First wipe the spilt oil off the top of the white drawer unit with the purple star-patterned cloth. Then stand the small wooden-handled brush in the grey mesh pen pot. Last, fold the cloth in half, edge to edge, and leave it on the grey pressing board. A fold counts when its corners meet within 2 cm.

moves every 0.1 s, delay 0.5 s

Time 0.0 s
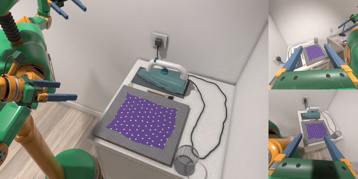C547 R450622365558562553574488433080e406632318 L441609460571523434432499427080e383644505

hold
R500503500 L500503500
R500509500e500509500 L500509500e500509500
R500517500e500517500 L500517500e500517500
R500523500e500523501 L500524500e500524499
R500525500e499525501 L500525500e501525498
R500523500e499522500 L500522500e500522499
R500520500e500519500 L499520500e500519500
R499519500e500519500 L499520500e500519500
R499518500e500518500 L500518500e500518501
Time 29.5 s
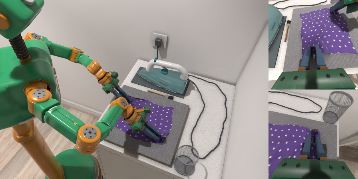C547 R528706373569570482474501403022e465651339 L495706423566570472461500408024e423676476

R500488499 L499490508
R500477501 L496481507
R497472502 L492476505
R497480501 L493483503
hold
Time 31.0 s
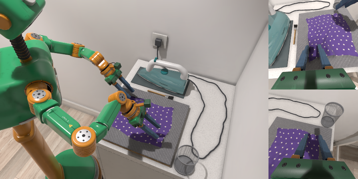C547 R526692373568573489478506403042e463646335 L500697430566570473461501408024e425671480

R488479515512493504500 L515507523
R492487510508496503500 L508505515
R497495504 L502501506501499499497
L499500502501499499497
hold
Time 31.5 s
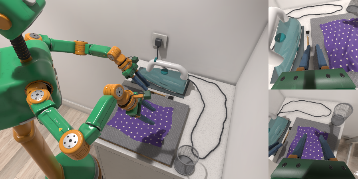C547 R521676382560578517489528405046e458641330 L519697442568568474462503408020e431665477

hold
L499499500
hold
hold
hold
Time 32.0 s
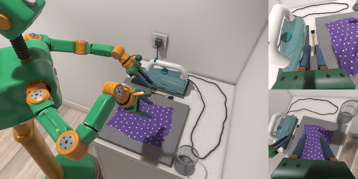C547 R519672385556579527492537407046e456640329 L523699447569568475463504407017e432663476

hold
hold
R498499502 L498499502
hold
hold
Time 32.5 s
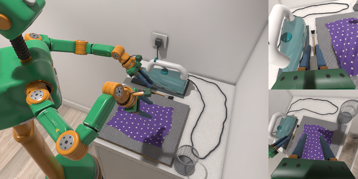C547 R519672385556579527492537407046e456640329 L523699447569568475463504407017e432663476

hold
L503508499499500501497
L508515497498500501497
L506516497
L501514499
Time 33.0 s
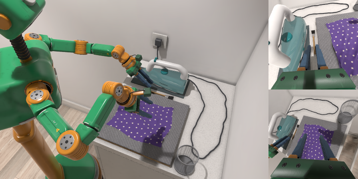C547 R518672385556579527492537407046e457640329 L523699447569568475463504407017e432663476

L498513501
L497512501
L497513500
L498512500
L498507501
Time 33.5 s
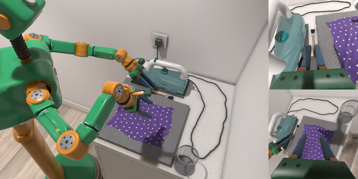C547 R519672385556579527492537407046e457640329 L526705446568568474463502407014e434663471

hold
hold
hold
L498501500
L498500500500500501492
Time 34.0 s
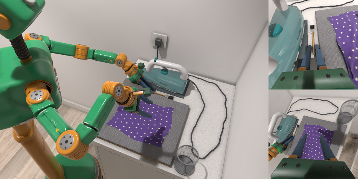C547 R518672385556578527492537407046e457640329 L526711446569568474463502407014e434665469

L498499500
hold
hold
L498498501
L497489501
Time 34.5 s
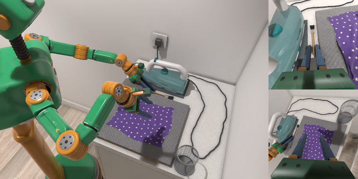C547 R518672385556579527492537407046e457640329 L526711446569568474463502407012e434665469

L495478502
L494472502
L494473502
L496482501
L498493500500500500500
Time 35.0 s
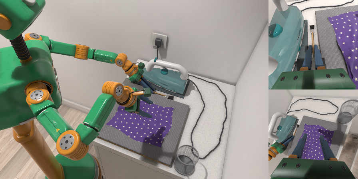C547 R518672385556579527492537407046e457640329 L526710446568568474463501407008e434665469

hold
hold
R496498507505497501500 L491491492493502498500
R493496512509494503500 L484483483486505497500
R492495514511494503500 L480481479483506497500
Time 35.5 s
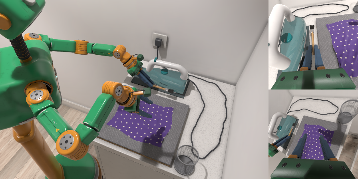C547 R518672385556579527492537407046e457640329 L524699447568568474463502407008e434662474

R493495514511494503500 L480482478483507497500
R493496513511494503500 L480484477483507496500
R494495512510495503500 L479486476483507496500
R494495512510495503500 L477488476483507497500
R493496512509495503500 L477489476483507497500
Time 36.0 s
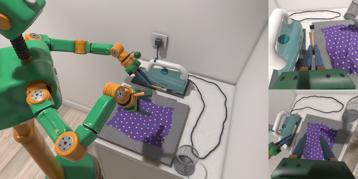C547 R517671388552577536496544411046e456640328 L521694442569562463459491409008e431664477

R493496511509495503500 L477489476483506497500
R494495511509495503497 L476489476483506497500
R494495511509495503500 L476489476482507497500
R494496511509495502500 L478490478484507497500
R496497507506497501500 L486493487490504497500
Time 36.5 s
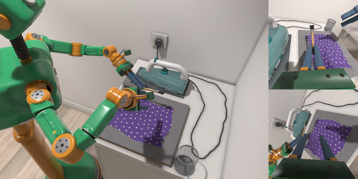C547 R514669395543571556502561421046e454641326 L510687429567543439448469421008e424672482

L493497495
L497499499499501500500
hold
hold
hold
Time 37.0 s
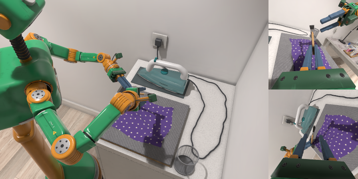C547 R512667400533563570505573432043e453642326 L500682417561519423438452438008e416681480

R501511510500500500494
R505521519500500500485
R507520520
R505514515e511502509
R502507508e506499505
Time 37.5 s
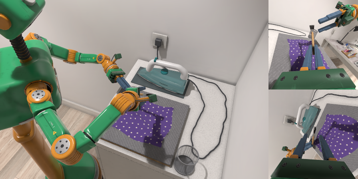C547 R512667401533563571505574432043e453642326 L499681417561517422437451440008e415682480

hold
hold
R498499501500500500472
L499499501
R499500501
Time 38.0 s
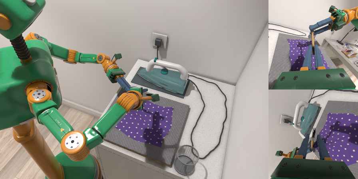C547 R515675409532563571505573432028e458644330 L499682417561517422437451440008e415682480

hold
hold
hold
L498499501500500500513
hold
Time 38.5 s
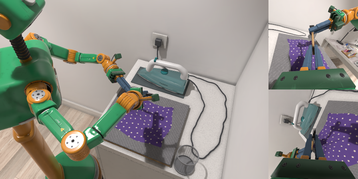C547 R515675409533563571505574432008e458643330 L499681417561517422437451440008e415682480

hold
hold
L499500500500500499521
hold
hold
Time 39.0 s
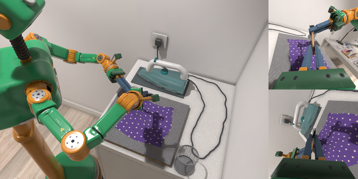C547 R515675409533563571505574433008e458644330 L499681417560518422437450440021e415682480

hold
R504495492498501498500 L493499506502499501500
R515488477493502494500 L485498517505499501500
R522484467490503491500 L483499522508498502504
R525485465488504490500 L487503519510497502500
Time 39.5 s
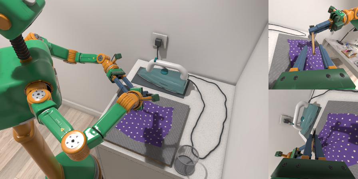C547 R515675409533563571505573432008e458644330 L499681417561517422437451440042e415682480

R525486464486505489500 L492507513512498503500
R525487465486506488500 L495509509513498503500
R525487465486506488500 L496510509513497503504
R524487465486505488500 L496509509513497503500
R523487466486505488500 L496510509513497503503
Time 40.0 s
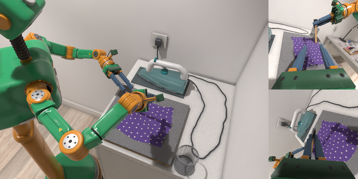C547 R522670398540566563509566425008e458642330 L494681424562526426440455434046e412680486

R523487466486505488500 L496510510513496502500
R523488465486505488500 L496510510513497502500
R524489464486505488500 L496509509513497503500
R525492463486505488500 L496509509513497503505
R526495462486505488500 L496509510513497503500
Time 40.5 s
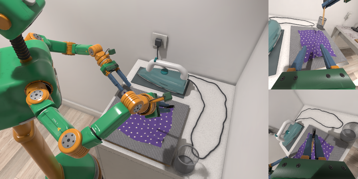C547 R536664379559569542513543411008e458640330 L492686429564546438446469422053e412676490

R526497462487505488500 L496509510513497503500
R525498462488505489500 L496509510512497503500
R519498469490504491500 L497507508509497502500
R508498485494503495500 L498503504505499501500
L498500502502500500503
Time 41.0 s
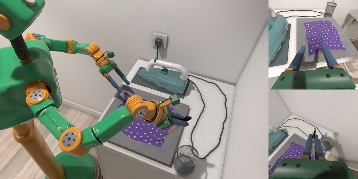C547 R549659360575563520512517402008e459639331 L491692434565562456452487413058e414673490

R498499501 L498500501500500500500
hold
hold
hold
hold
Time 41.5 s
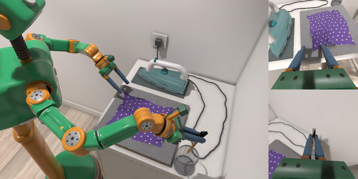C547 R559658345583555506507500400008e460640332 L490695437564571469456500410059e417671489

R498514501
R497529502500500501500
R496535501500499502500
R496535500500499503500e499505498
R496535501e501505500
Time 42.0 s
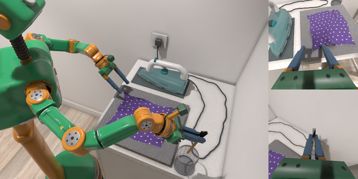C547 R559658345584555506507500400008e460640332 L490695437563571469456500410061e417671489

R496532501500500502500e501505501
R495525501
R496518501500500501504
R496514500500500501500
R497512500500500501516
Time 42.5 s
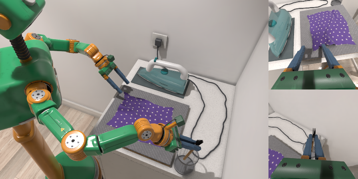C547 R558674346582556506507500400008e458643330 L490695437564571469456500410061e417671489

R497507501
hold
hold
hold
hold
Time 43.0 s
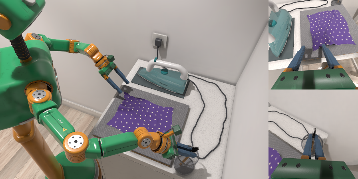C547 R557686345581558506508500400018e458646330 L490695437564571469456500410061e417671489

R488490500
R477480500500501500504
R476477505500501501500
R482479513500502502513
R495482526500504502500
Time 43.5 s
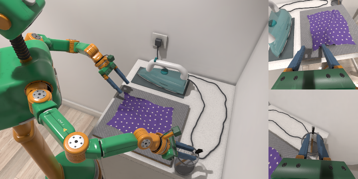C547 R557688346581558506507500400024e458646330 L490695437564571469456500410061e417671489

R504486538500507503506
R504494545500507503500
R499501545500506502503
R493508544500505502500
R489513544500504502503
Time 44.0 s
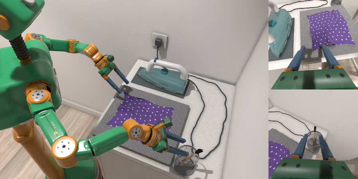C547 R549678349580559504504500400040e453643326 L489695437564571469456500410061e417671489

R488516545500504502500 L498499500
R489516545501504502500e517504533
R489516545501504502500e515504536
R489516545500504502505e513504540
R488517545500504502500e510506543
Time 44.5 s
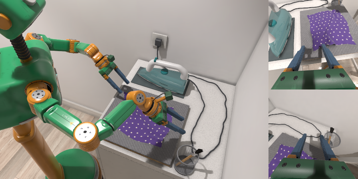C547 R549678372577563494492500400052e465644338 L490695437564571469456500410061e417671489

R488516544501504502503
R488516544501504502500
R489515541501503502500
R492509526
R496503509500500500500
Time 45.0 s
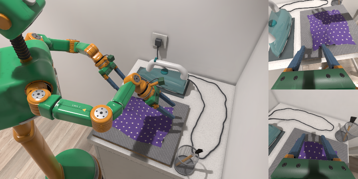C547 R544687397574566487484500401057e474647356 L490695438563571469456500410061e418671489

hold
hold
hold
hold
hold
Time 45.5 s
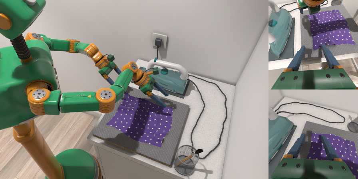C547 R539694416571568483478500403060e474650378 L490695438564571469456500410061e418672489

R500500499
hold
hold
hold
R505508495500500500473 L504509494500500500473
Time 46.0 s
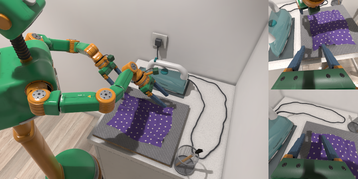C547 R539695415571568483478500403060e474650378 L490695438564571469456500410061e418672489

R511517491501500500460 L510518488500500500460
R511520491 L510521488500500500460
R508519493 L507519491
R503516497 L503516496
R499513500 L499514499
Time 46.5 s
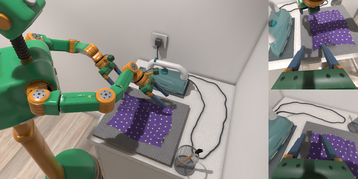C547 R539695415571568484478500402058e474650378 L490695437564571469456500410061e418672489

R498507500 L498508500
R498503500
L499504500
hold
R499502500500500501490 L499504500501500501490
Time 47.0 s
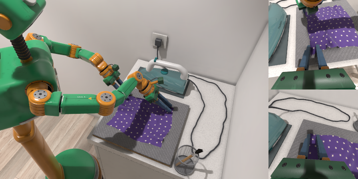C547 R544705412571568484478500403020e473655379 L494706433563571469456500410020e419676484

R499502500500500501490 L499503501501500501490
R499502501500500500494 L499503502500500501492
R498502502500500500495 L499503503500500501495
L499503503
R498502503500500501500 L498503503
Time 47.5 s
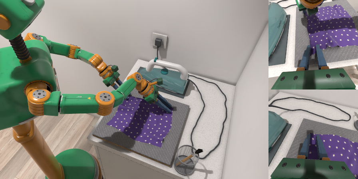C547 R544706412572568484478500402020e473656380 L494706433564570469456500410020e418676484

L498503504
R498502504
R498501504 L498502505
R498496503 L498497505
R498491502 L498492504
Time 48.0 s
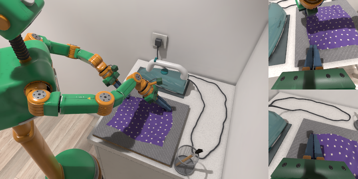C547 R544706412572567484478500403002e473656380 L494706433564570468456500410002e418676484

R498491501 L499492501
hold
hold
hold
hold
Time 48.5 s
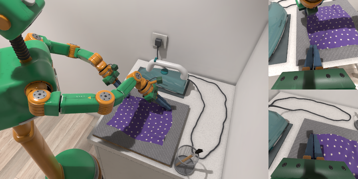C547 R544705413572568484478500403002e473656381 L494705435564570469456500410002e418676485

hold
hold
L499500499
hold
hold
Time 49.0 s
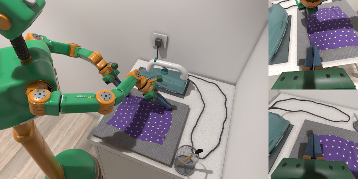C547 R544703413571568484478500403002e473654380 L494704435564571469456500410002e418675485

hold
R495481492500500499500 L496481493499500498500
R492463484499500498500 L493463485499500497500
R490456480499500498500 L491456481499500497500
R491456480499500498500 L491456481498500496500
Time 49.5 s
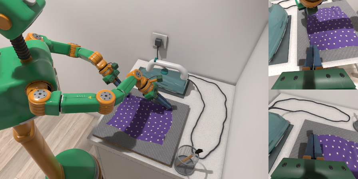C547 R544703413571568484478500403002e473654380 L494704434564571469456500410002e418675485

R493457484499500497500 L492456484498500496500
R494458489499499497500 L494457489498500496500
R496458495499498497500 L497458495497500496500
R498458500499498496500 L498460500497500496500
R500459504499497495500 L500461504498500496500
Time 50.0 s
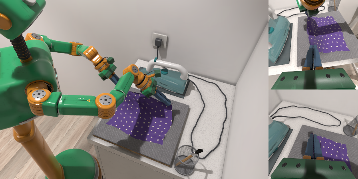C547 R541688407573566484478500402002e475649371 L491689428566568468456500410002e422672484

R501461506498496495500 L501461506498500496500
R501463505499496495500 L501463505498500496500
R499468502499496496500 L500469502498500496500
R494485492 L495486492
R490503481 L490503481
